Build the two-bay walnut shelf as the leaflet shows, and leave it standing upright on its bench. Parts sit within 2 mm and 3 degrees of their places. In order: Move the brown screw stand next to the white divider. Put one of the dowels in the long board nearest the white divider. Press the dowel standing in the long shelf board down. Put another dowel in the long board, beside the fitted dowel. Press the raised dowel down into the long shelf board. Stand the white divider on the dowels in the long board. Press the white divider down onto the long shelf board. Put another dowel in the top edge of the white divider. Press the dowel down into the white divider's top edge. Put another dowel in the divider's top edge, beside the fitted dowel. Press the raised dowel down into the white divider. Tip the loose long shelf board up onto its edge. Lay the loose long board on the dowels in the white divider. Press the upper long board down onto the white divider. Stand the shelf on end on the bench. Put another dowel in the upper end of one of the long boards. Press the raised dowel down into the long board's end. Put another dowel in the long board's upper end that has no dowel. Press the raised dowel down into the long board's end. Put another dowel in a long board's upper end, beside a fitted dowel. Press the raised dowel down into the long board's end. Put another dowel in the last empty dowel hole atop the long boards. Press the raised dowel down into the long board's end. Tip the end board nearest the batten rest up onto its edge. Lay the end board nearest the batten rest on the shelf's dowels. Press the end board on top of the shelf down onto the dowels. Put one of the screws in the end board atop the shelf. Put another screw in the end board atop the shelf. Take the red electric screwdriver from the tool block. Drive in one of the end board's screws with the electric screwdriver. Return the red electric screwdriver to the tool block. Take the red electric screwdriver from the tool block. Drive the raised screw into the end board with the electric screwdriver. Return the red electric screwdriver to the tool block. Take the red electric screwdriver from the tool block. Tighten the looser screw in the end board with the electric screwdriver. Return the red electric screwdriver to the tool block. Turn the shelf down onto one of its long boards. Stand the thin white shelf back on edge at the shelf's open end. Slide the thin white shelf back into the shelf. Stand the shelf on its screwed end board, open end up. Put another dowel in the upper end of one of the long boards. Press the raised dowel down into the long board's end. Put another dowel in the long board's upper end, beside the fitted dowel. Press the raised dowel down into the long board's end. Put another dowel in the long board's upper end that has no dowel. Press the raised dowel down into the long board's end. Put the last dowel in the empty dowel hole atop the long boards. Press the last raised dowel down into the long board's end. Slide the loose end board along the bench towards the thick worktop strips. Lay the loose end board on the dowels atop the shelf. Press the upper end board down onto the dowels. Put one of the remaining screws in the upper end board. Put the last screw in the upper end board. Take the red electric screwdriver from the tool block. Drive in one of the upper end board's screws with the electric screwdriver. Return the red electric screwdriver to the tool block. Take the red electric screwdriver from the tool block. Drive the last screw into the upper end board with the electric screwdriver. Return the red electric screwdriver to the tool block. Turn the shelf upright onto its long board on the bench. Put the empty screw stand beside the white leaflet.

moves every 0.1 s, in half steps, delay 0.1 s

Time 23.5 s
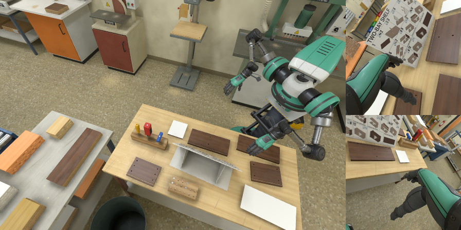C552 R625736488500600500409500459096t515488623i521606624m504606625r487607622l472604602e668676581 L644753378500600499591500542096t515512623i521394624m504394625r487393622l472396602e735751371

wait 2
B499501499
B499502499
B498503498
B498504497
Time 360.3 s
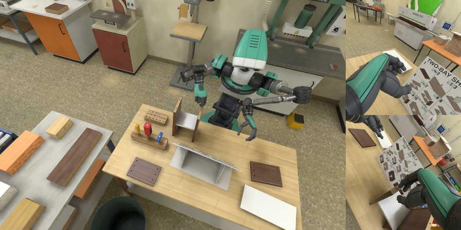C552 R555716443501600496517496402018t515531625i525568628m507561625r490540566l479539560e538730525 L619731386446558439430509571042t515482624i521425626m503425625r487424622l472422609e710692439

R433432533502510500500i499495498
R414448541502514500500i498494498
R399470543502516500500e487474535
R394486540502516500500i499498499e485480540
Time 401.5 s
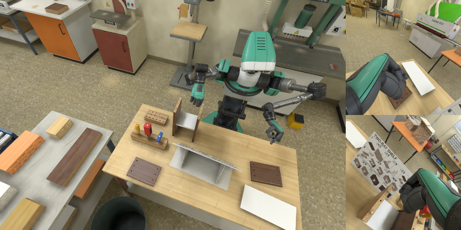C552 R549704425501600495487496401000t522545581i517550625m506544575r490540566l478539561e546721505 L661731377460558429417510554000t521456581i517452624m506457574r490460566l478461560e738692448

R548538476495504491500l500500499 L541540483507512493500e553544499
R567554465494506487500i500499500 L560560476510518487500e568552507
R578562456492508485500 L570572471512522485500e577566514
R581566454492508485500 L572576471514524486500e574570520
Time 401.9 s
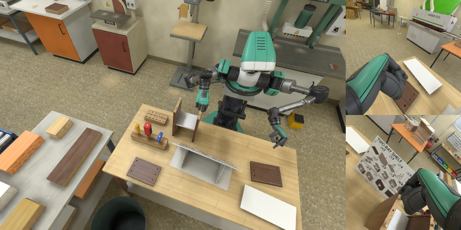C552 R562714418508599491482492402000t521544580i517547624m506544574r490540566l478539560e546729503 L672743372458566438425512565000t521456581i517452624m506457574r490460566l478461560e751702449

R580566456492508485500 L573576469514524486500e571572526
R582566456490506485500 L573574469514522484500e561562528
R582566456490506485500 L574576472512522483500e551558529
R580568456492508485500 L572576471512522485500e541548528
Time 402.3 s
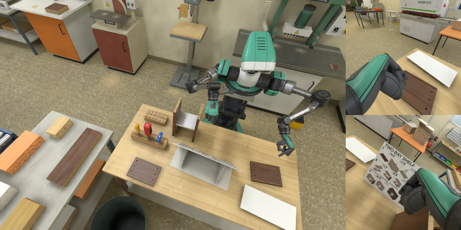C552 R580729408518597484476488404000t521544580i517547624m506544574r490540566l478539560e549739500 L688761366457577453438513578000t521456581i517452624m506457574r490460566l478461560e763716454

R580568456492508485500e514526488 L573576469514522486500e531544524
R580566456490508485500e527544481 L573574467514522486500e524534519
R580566456490508485500 L568570471512522485500
R582570456492508483500 L554556477510518487500
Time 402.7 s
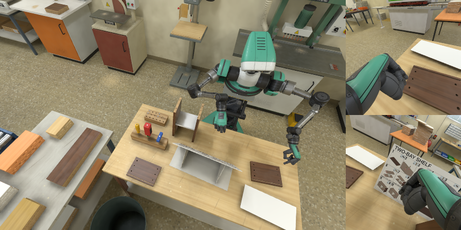C552 R598743398528593477469486406000t521544580i517547624m506544574r490540566l478539560e555748495 L703777360460586469453510588000t521456581i517452624m506457574r490460566l478461560e769723458

R580566456492508485500 L536538485505512493500
R580566456490508485500 L517518494503504496500
R582566456490508485500 L506506499
R582568456490508485500 L500498500500500500500
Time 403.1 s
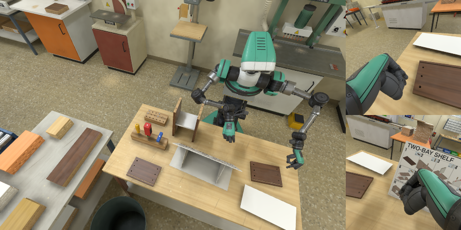C552 R615757388537588469462484409000t521544580i517547624m506544574r490540566l478539560e564757490 L708783358461588473458509590000t521456581i517452624m506457574r490460566l478461560e769724459

R580568456490508485500e551536481
R580568456492508485500e555532483
R580568456492508485500e563532482
R580568456490508487500e569534485
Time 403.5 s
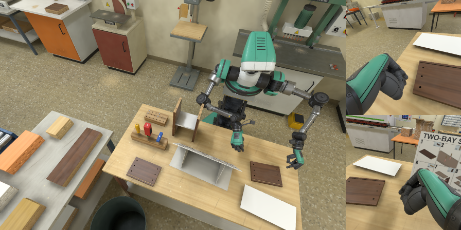C552 R633771378545581462456484412000t521544580i517547624m506544574r490540566l478539560e577764486 L708782358461588473458509590000t521456581i517452624m506457574r490460566l478461560e769724459

R576564460490508487500e566530487
R561550466491506489500
R542536475495506491500
R520518488
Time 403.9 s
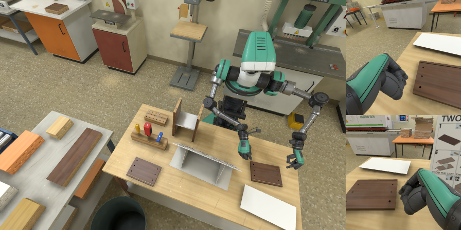C552 R647782371549575456451483415000t521544580i517547624m506544574r490540566l478539560e589769483 L708783358461588473458509590000t521456581i517452624m506457574r490460566l478461560e769724459

hold
hold
R494520499 L498520500
R492542497 L496542497
